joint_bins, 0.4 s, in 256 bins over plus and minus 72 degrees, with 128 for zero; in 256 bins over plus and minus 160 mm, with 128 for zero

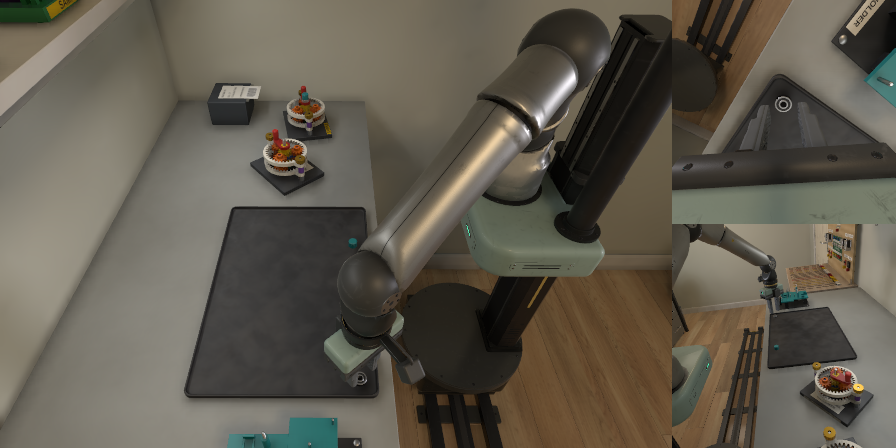R joints -67 44 -22 87 19 53 89, 399 465 43, 0 0 -100, 76 65 0, 31. Torso joints 513. Base. Camera 441 762 662, 0 -71 -71, -100 0 1

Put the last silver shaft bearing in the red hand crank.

128 129 128 128 128 127 128 64 128 128 128 128
